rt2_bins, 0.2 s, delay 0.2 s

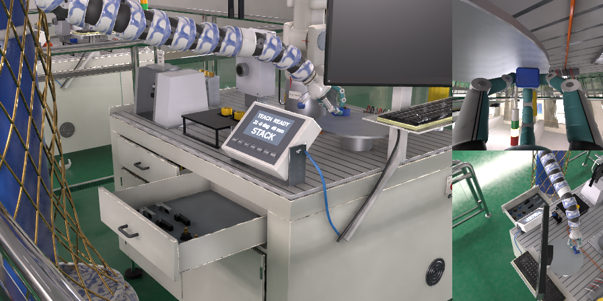R 995 288 303, 67 26 -70, 1 93 36, 25, tips 0 -26 146, 20 14 146, -10 6 142. Camera 916 -1732 804, -15 94 -32, 99 16 -1

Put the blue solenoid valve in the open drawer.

0 128 128 146 128 128 128 236 128 130 127 126 127 127 129 127 127
